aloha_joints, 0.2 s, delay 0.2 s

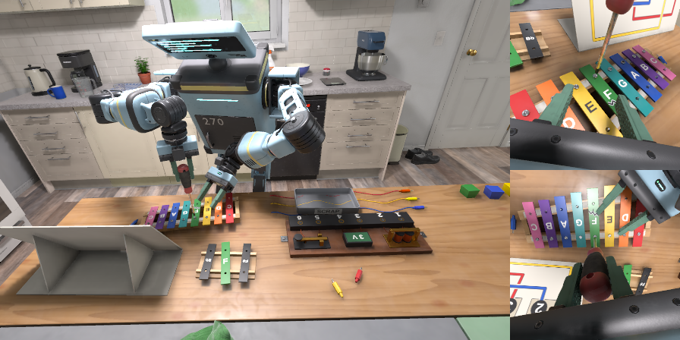R joints 121 12 -86 89 -85 94 -133, 487 2 214, 2 2 -100, -51 86 0, 32. L joints 114 22 -128 133 3 -78 -66, 432 29 72, 76 -36 -54, -42 -91 0, 60. Torso joints 423. Base. Camera 1067 397 637, -81 -23 -53, -25 97 -5
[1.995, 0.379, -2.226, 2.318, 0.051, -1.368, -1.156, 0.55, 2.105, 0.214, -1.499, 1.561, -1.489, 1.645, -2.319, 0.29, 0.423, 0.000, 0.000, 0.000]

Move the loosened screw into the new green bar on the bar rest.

[1.992, 0.379, -2.220, 2.315, 0.057, -1.369, -1.150, 0.55, 2.125, 0.214, -1.484, 1.556, -1.470, 1.666, -2.312, 0.00, 0.423, 0.000, 0.000, 0.000]
